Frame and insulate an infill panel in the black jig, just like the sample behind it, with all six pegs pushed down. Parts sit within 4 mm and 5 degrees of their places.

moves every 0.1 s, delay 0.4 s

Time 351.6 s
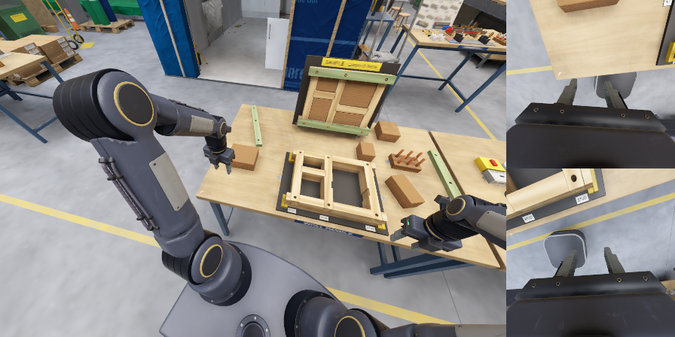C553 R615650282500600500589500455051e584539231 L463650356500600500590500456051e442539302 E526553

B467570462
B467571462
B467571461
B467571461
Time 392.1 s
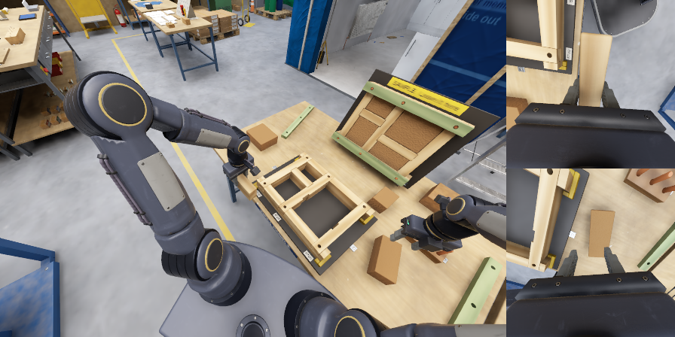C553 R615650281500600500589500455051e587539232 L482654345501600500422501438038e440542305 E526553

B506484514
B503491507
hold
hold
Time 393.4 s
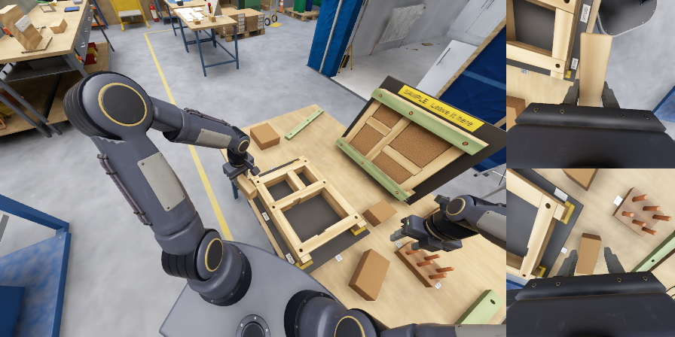C553 R615650281500600500589500455051e584539231 L482654344501600500422501438038e439542306 E526553

R525518549500523500500 L560498476500505500500
R527520553501525500500 L564497474500505500500
R527522554501525500500 L565497472500506500500
R526524552500523499500 L567497472500506499500
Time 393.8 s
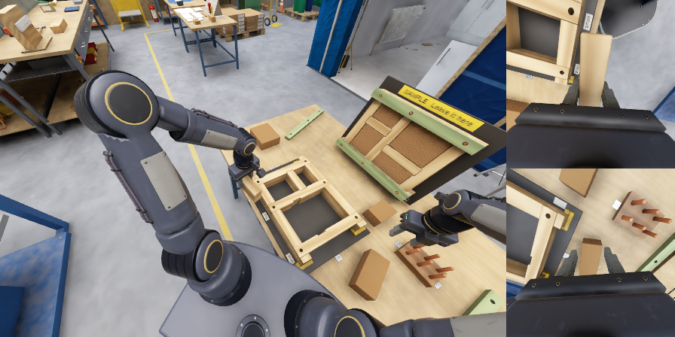C553 R620653290500600500583500444062e589543242 L493653341501600500420500440038e445543310 E526553

R521526541500519499500 L566498473500505499500
R515527530501514499500 L566500473500505500500
R508523514501508500500 L561505475500505500500
R503517505 L554511477500505499500
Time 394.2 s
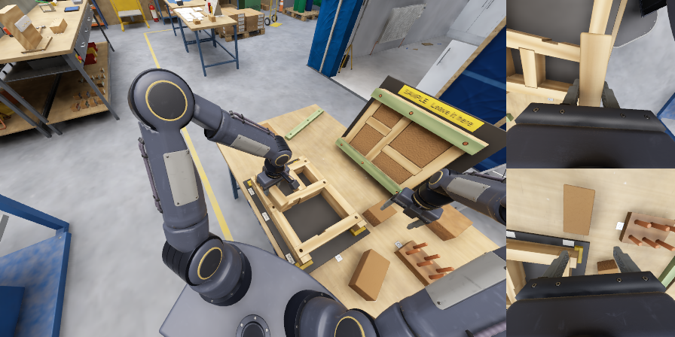C553 R629661309499600500562500421086e594553259 L516653331500600500416500446038e457545315 E526553

R500507500 L533517486500503499500
L514520493
L502519499
L499515500
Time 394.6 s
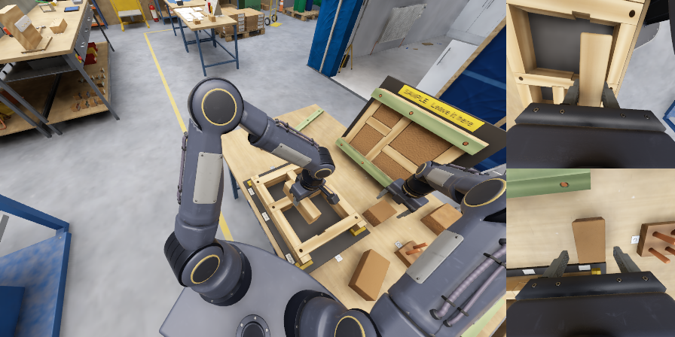C553 R636673322499600500544500410086e598567273 L546654318499600500412499453038e484552319 E526553

L498508500
L498503500
hold
hold
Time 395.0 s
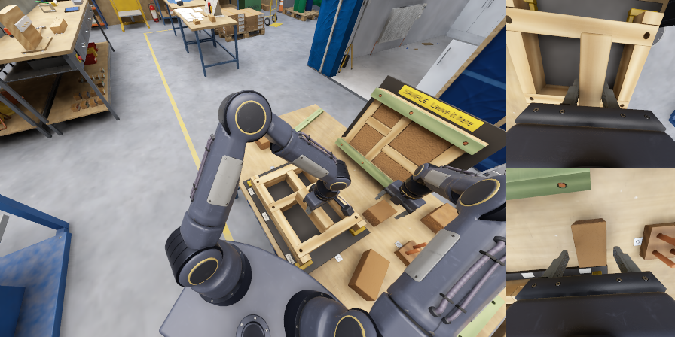C553 R636674322500600500544500410086e598568273 L553663316500600500411500455038e491557320 E526553

hold
L499504500499501500500
L498509500498501501500
L498510500
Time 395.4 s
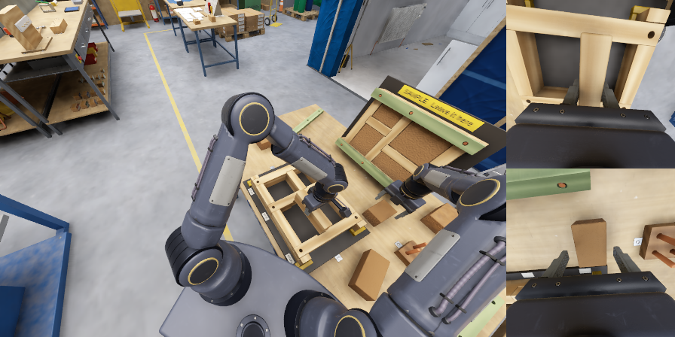C553 R636674322500600500544500410086e598567273 L553664316500600500411500455038e491557320 E526553

L499507500
L499507499
L499510499
L499516499
L498522499
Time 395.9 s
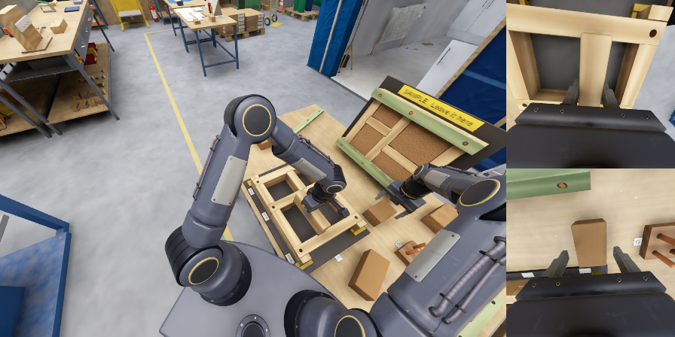C553 R636674322500600500544500410086e598567273 L552668316499600498410498456038e492559322 E526553

L499524499
L499523499
L499518500
L499513500
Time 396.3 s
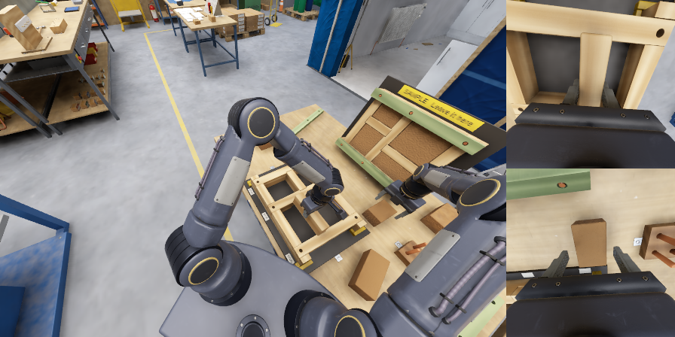C553 R636674322500600500544500410086e598567273 L553674316499600498411498455038e496563323 E526553

L499506500
hold
hold
E498500
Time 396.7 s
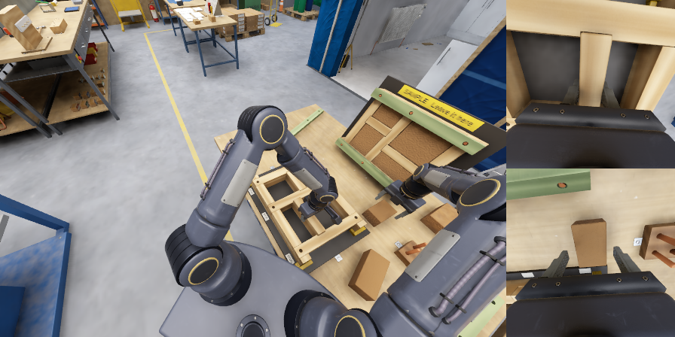C553 R636674322500600500544500410086e598567273 L552683316499600498410498456038e500567324 E526553

E481500
E453500
E424500
L499499499 E409500
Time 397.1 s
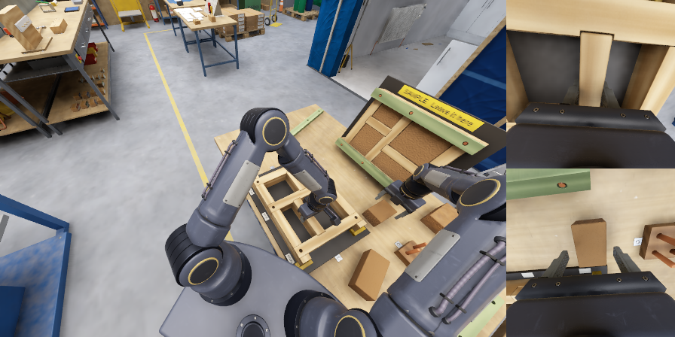C553 R636674323500600500544500410086e598567273 L552684316499600498411498455038e500568324 E526553

E416500
E443500
hold
hold
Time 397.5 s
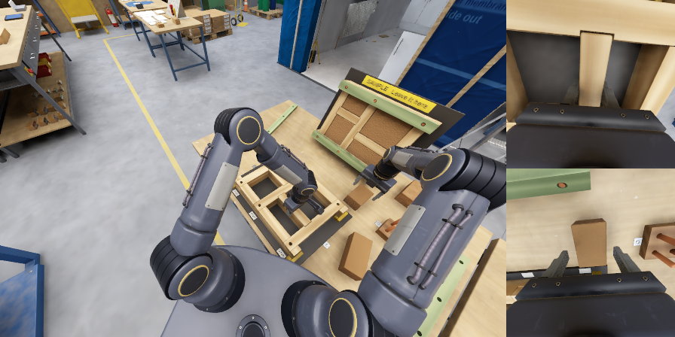C553 R608674355500600500565500424086e583567297 L529684328499600498424498435038e476568323 E511553

hold
hold
hold
hold
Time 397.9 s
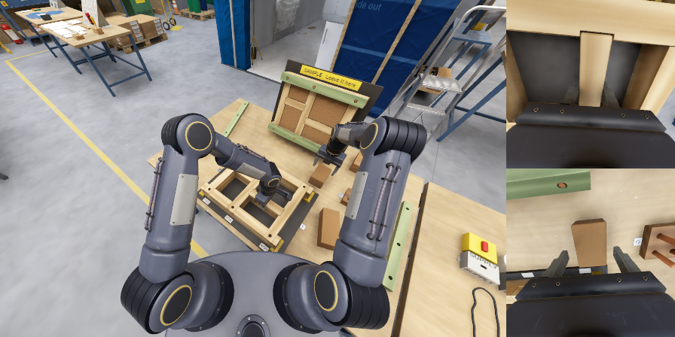C553 R581674375500600500578500438086e568567313 L508684332500600498438498421038e458568317 E500553

R499504498
R499509498501499499500
R499513498
R499515499
R499513499
R499510499500500500472 L499500499500500500513
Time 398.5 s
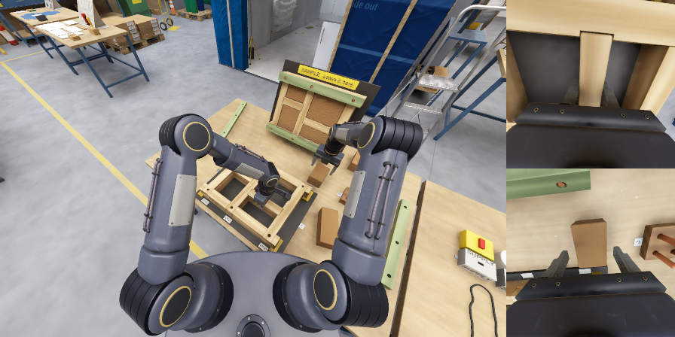C553 R581676375500600500579500438086e568568314 L508684332500600498439498421038e458568317 E500553

hold
hold
hold
R499499499
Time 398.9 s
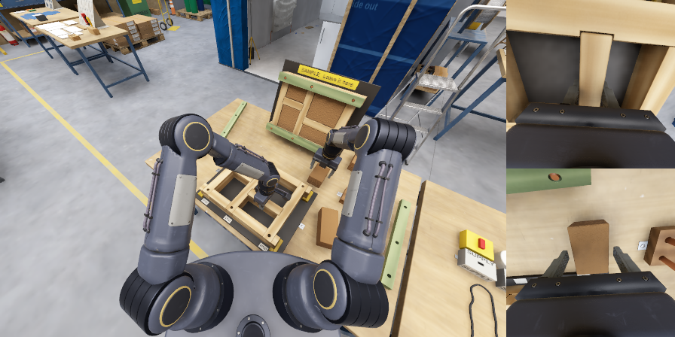C553 R581682374500600500579500439086e568571316 L508684332500600498439498421038e458568317 E500553

hold
hold
hold
hold
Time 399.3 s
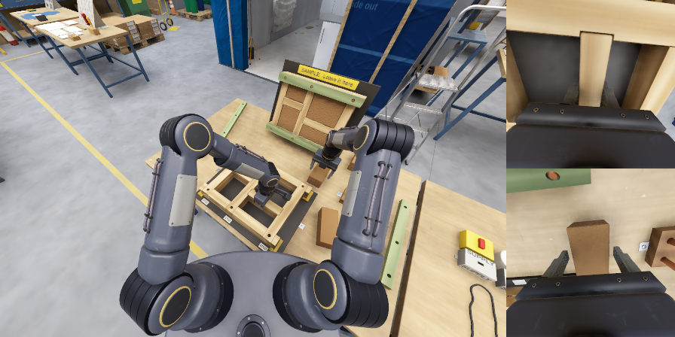C553 R581682375500600501579500439086e568571316 L508684332499600498439498421047e458568317 E500553

hold
R499498499500500500490 L499498499
R499491499500500500490 L499491499
R498481499500499500500 L499483499
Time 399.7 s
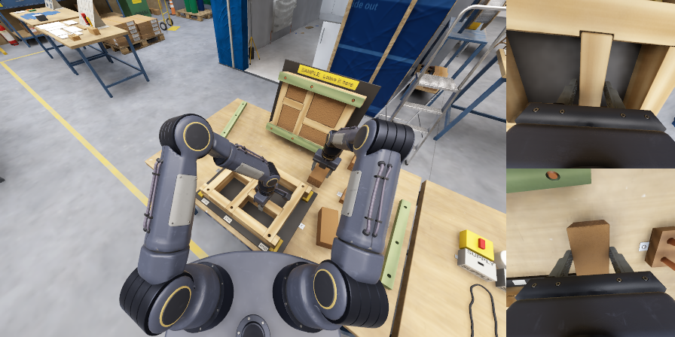C553 R581682375500600501579500439069e568572316 L508684332500600498439498421051e458568317 E500553

R492464499500496500500 L499475499
R483452500500492500500 L496471498500498499500
R466450502500483500500 L482469498500489499500
R449459502500475500500 L465471498500478500500
R436472503500469500500 L451476498500469500500
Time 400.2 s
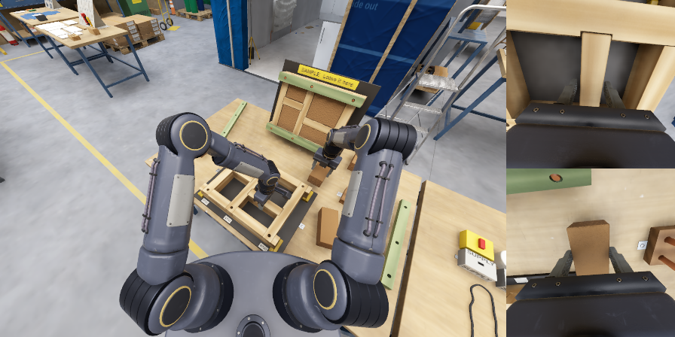C553 R580679374500600500579500439069e568570315 L508681332500600498439498421051e456566316 E500553

R432482504500466500500 L444482497500465500500
R428488505500464500500 L440486497500462500500
R428489504500464500500 L441488497500462500500
R430489504500464500500 L442489497500462501500
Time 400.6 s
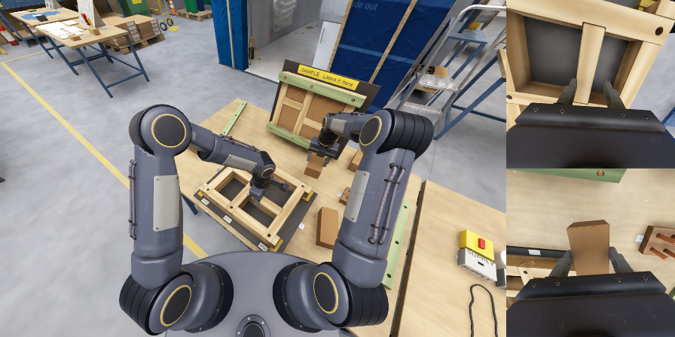C553 R564659376500600501593500464069e561558308 L499668332501600499457499410051e444554307 E500553

R428489504500463500500 L441488497500461501500
R429490504500464500500 L441488498500462500500
R431491504501466500500 L442489498500463500500
R434497504501467500500 L441489497499462501500
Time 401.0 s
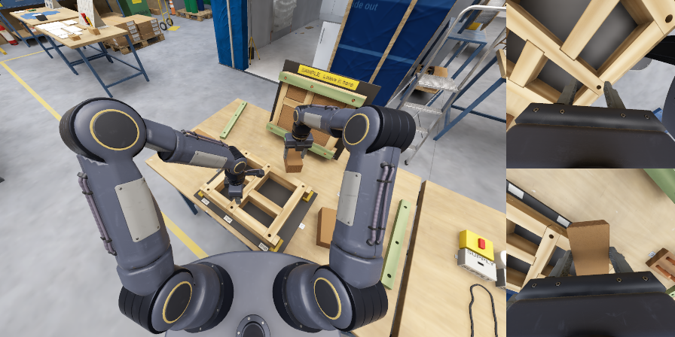C553 R535654378500600500599500515069e550559311 L475662332502600499510499401051e431546295 E500553

R443504503500471500500 L442489497499462501500
R463513502500481500500 L441488497500462501500
R483519501500491501500 L441488497500462501500
R497519499 L444488497500463501500
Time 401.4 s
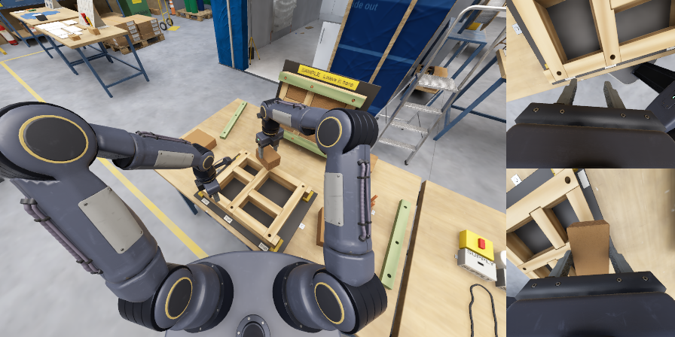C553 R506650381500600501578499562069e538565315 L450657331502600500561499421051e422541283 E500553

R501516499 L449489497499466501500
R501509499 L461492498500474501500
L475495498500484500500
L489497499500493500500
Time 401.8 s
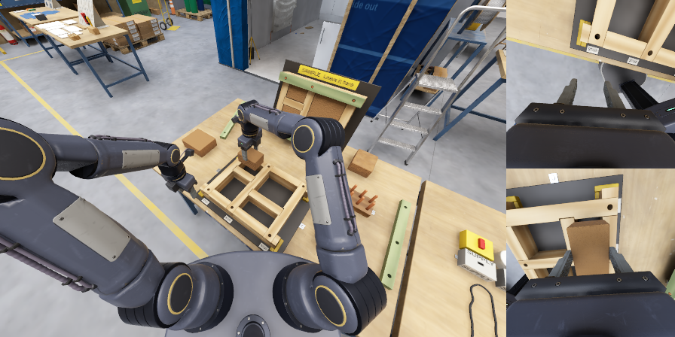C553 R492656382500600500561500579069e532572319 L425653331501600501594499465051e417539273 E500553

L497498499
L501499499500500501500
hold
hold
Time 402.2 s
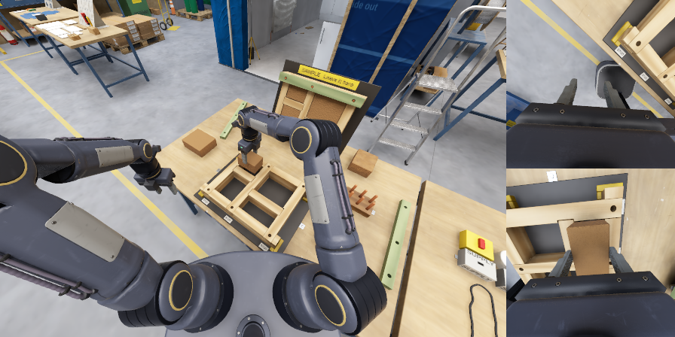C553 R492660382500600500561500579069e531573320 L411650330501600501600499497051e415539271 E500553

L501499499500500500500
hold
R502499499
R503499499
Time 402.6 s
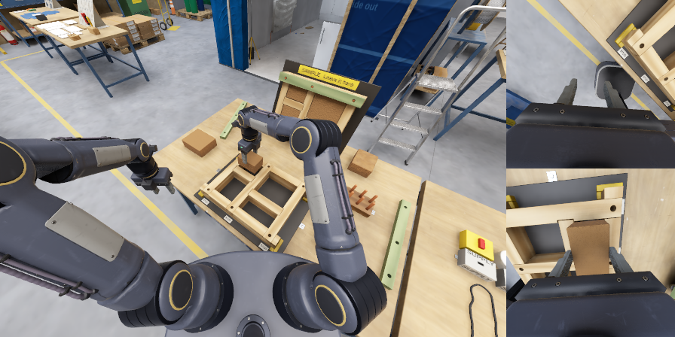C553 R492660382500600500561500579069e531572320 L410650330501600500600499499051e415539271 E500553

hold
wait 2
R501504499500499500500
R501509499
R501510498
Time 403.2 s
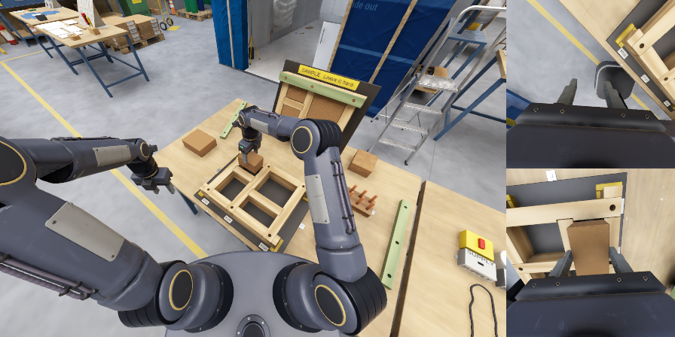C553 R493660382500600500561500579069e532572319 L410650330501600500600499499051e415539271 E500553

R501507499
R501506499
R501507499
R501512499
R501516499
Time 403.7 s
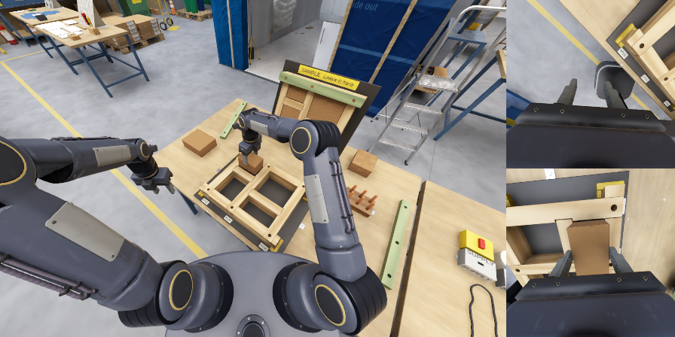C553 R493663382500600500561500580069e532574320 L410650330501600500600499499051e415539271 E500553

R501519499
R501520499
R501515499
R501510499
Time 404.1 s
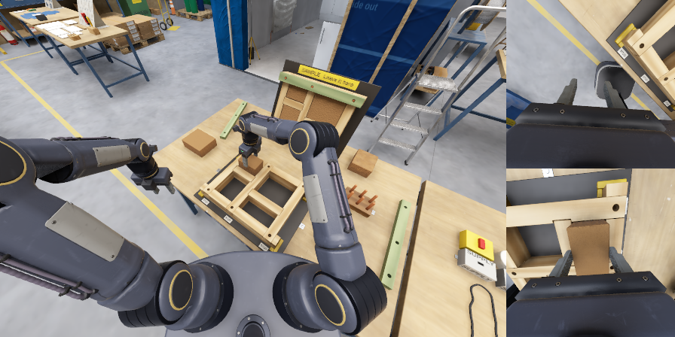C553 R493668382500600500561500580069e531576322 L410650330501600500600499499051e415539271 E500553

hold
hold
hold
R501499499500500500510
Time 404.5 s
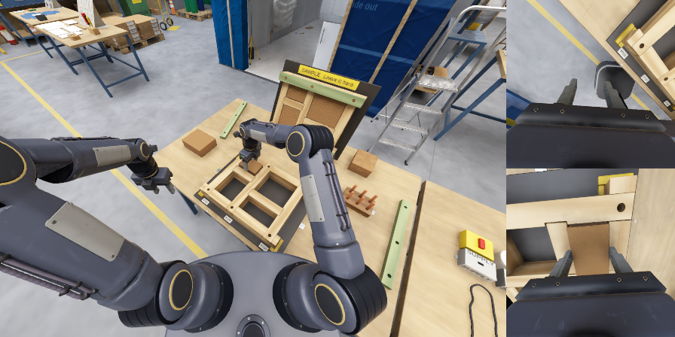C553 R493675382500600500561500579069e530580323 L410650330501600500600499499051e415539271 E500553

hold
hold
hold
R501495499501500500531
R501488499
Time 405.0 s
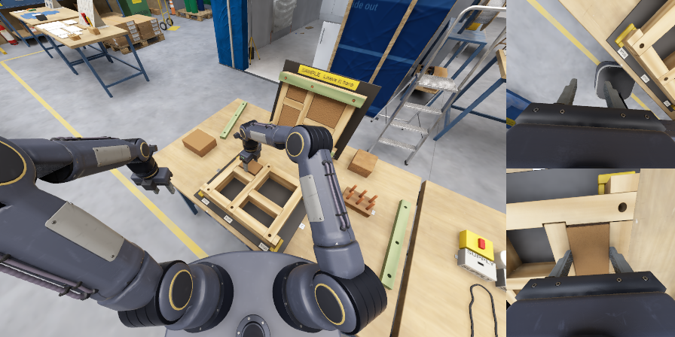C553 R493676382500600500561500579069e530580323 L410650330501600500600499499051e415539271 E500553

R508477499501502501500
R520466500501506502500
R537466502502511503500
R554474503503516503500
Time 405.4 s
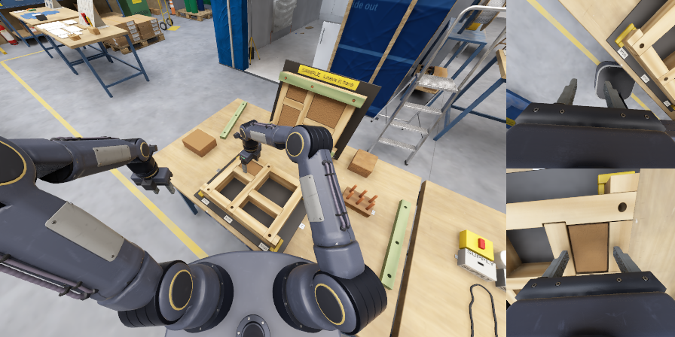C553 R493675382500600501561499579100e530578323 L410650330501600500600499499051e415539271 E500553

R564486504504519504500
R567494504505520504500
R568498505505520504500
R568499505505520504500
